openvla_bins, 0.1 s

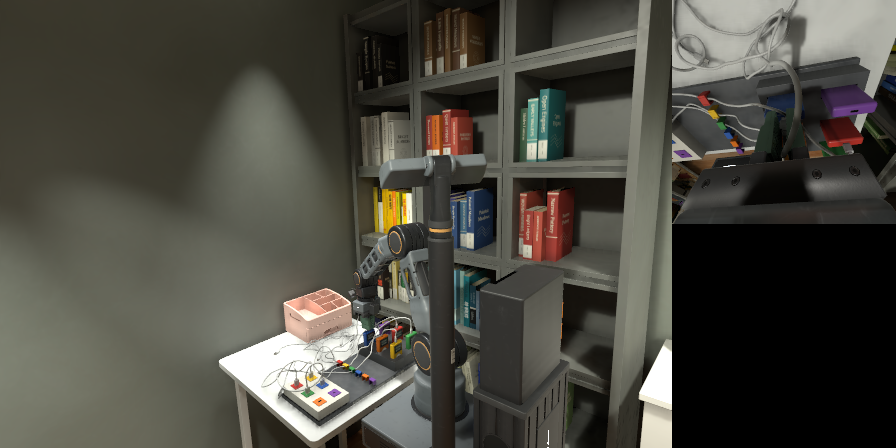R 120 379 1432, 7 98 17, 74 -17 65, 10. Base. Camera 762, -6 -98 -18

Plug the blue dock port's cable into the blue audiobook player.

129 128 126 128 128 128 3 128 128 128
